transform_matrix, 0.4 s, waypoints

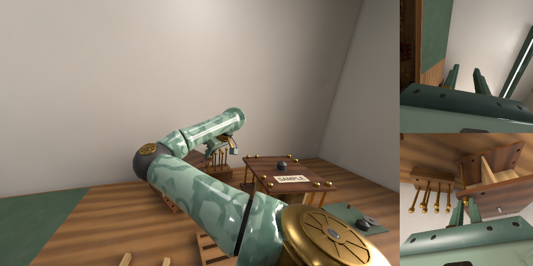R 427 -564 973, 49 -16 -85, 31 95 0, 14. L 532 475 1007, 77 -63 0, 0 1 100, 34. Base. Head -60 18. Camera 194 -81 1245, 48 -83 -30, -87 -50 0
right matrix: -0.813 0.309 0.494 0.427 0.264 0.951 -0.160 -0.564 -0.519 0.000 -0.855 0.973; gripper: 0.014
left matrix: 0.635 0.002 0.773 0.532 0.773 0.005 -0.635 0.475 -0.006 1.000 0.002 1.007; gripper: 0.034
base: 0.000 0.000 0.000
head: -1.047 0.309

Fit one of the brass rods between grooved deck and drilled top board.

right matrix: -0.814 0.310 0.492 0.426 0.264 0.951 -0.161 -0.564 -0.518 -0.001 -0.856 0.972; gripper: 0.030
left matrix: 0.635 0.002 0.773 0.532 0.773 0.006 -0.635 0.475 -0.005 1.000 0.002 1.007
head: -1.045 0.309
